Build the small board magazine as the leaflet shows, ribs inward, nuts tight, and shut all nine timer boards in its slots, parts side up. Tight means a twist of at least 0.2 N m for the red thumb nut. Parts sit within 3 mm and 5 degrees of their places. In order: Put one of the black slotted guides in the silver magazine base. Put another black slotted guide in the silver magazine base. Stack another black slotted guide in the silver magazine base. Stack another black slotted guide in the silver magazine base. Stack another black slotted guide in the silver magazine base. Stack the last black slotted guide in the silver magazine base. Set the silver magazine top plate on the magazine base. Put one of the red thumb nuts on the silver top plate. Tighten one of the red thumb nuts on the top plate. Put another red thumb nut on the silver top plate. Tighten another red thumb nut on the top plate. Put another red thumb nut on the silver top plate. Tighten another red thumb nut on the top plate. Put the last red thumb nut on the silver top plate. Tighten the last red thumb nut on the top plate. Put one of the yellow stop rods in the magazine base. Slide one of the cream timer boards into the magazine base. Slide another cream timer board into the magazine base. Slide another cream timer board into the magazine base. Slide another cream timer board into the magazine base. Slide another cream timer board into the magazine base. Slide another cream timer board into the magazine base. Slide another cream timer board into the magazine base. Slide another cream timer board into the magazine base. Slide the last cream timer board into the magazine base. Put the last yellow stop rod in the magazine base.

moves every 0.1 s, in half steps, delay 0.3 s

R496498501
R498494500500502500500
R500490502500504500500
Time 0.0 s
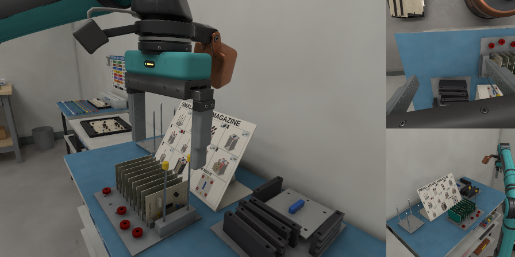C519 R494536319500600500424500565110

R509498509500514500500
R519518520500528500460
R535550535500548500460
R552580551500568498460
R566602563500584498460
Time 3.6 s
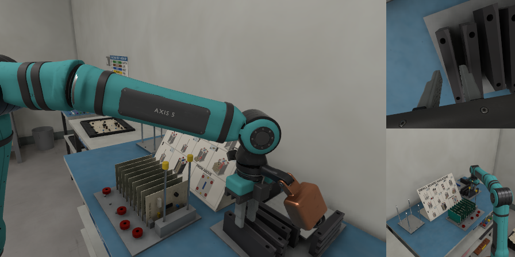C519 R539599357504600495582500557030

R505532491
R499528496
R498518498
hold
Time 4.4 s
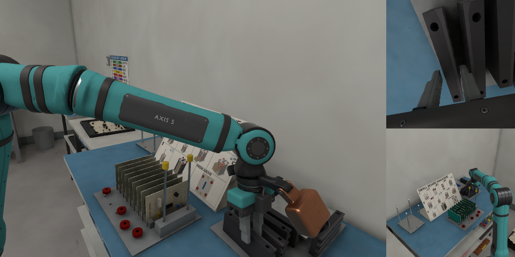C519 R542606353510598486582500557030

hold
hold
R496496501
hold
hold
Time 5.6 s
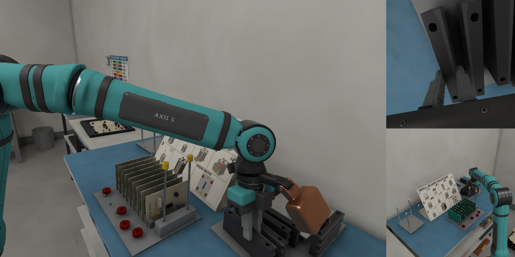C519 R542602354510598486582500557019

R462422562500480502500
R448436588503470504500
R435444610503462504500
R427448624503458504500
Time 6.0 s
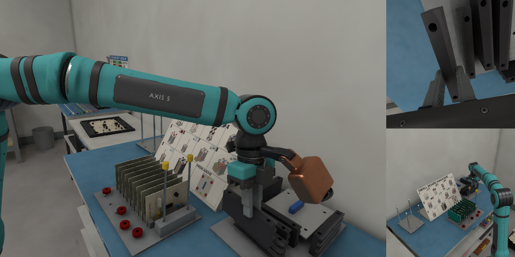C519 R539587358510599486579500561019

R422448632503458504500
R420450635503456504500
R420450635505456503500
R420450635505456503500
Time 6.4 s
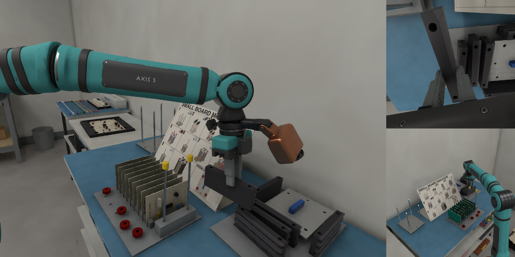C519 R528578377511599489563501577019

R420448635505456503500
R420448635503454504500
R420448635502454502500
R420448635502454502500
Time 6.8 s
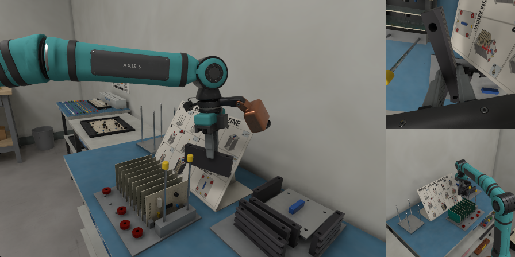C519 R516570400512599493542501591019

R420448635504456501500
R421450637504456501500
R421450637504456501500
R421450637504456499500
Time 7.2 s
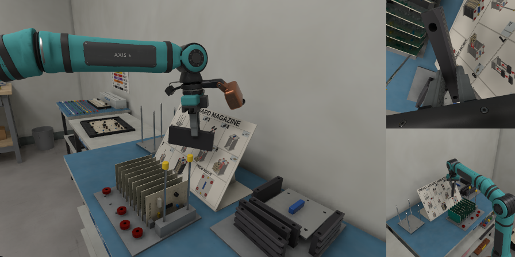C519 R503562422512599497517501599019

R420448635502456500500
R420448635502456500500
R422448634502454500500
R422450636504454499500
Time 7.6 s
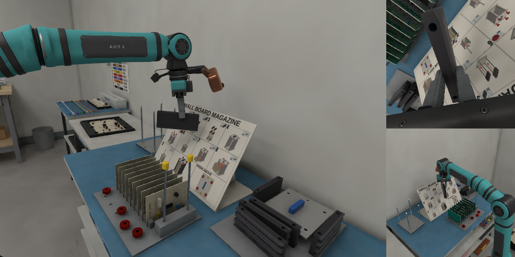C519 R490554444513599501492500600019

R427452638504454497500
R431456641504456497500
R445464649504454497500
R459476653504456497500
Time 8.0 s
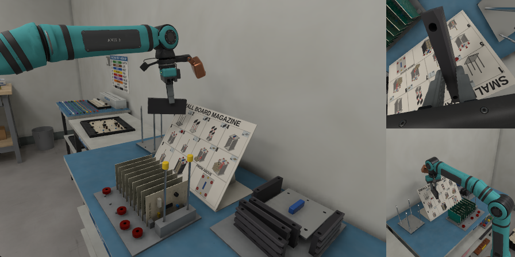C519 R478546467513599505466500594019

R475492649501458496500
R487508635501462496500
R495530606502470498500
R499548575502478498500
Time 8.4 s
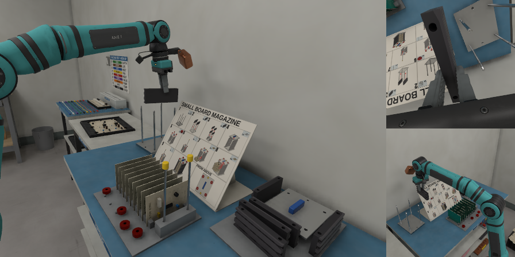C519 R470542491513599509443500583019

R498552543
R499544520
R499526506502498500500
hold
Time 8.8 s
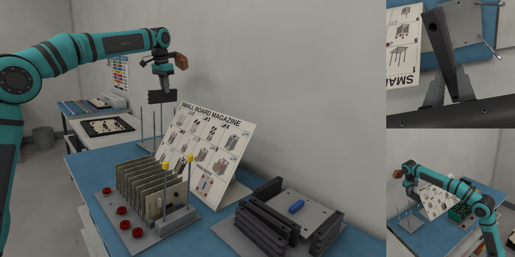C519 R470548506513599511432501573019

hold
hold
hold
hold
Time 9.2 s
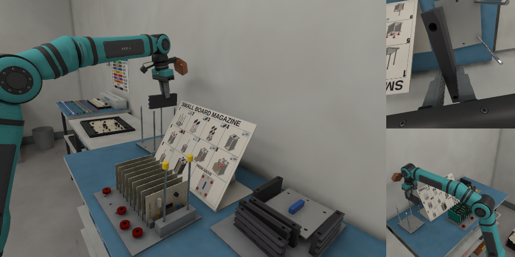C519 R470552507513598512431500573019

hold
R502498498
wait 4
R499498496
R503500495
R505504495
R505506495
R503510495
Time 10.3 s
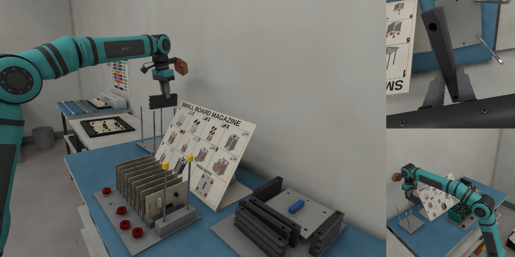C519 R470552507513598512431500573019

R499510496
R499510496
R497510496
R498512498
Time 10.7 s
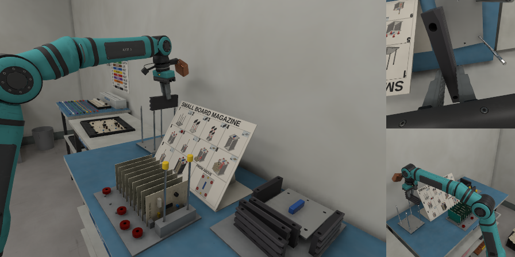C519 R471554507513598512431500573019

R498512498
R498510498
R500510498
R499508496
